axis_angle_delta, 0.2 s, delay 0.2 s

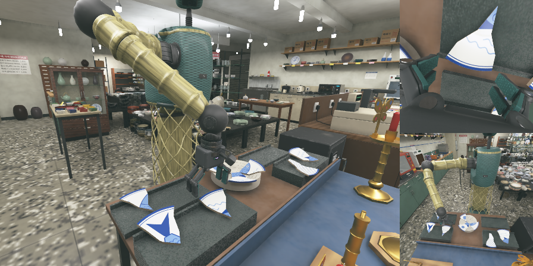R 723 -403 872, -7 2 -100, -3 -100 -1, 112. Base. Camera 1130 -772 1213, -75 61 -28, 63 78 2

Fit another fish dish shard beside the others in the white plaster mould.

position: 0.0 0.0 -1.7; rotation: -0.02 -0.99 -0.14 0.1
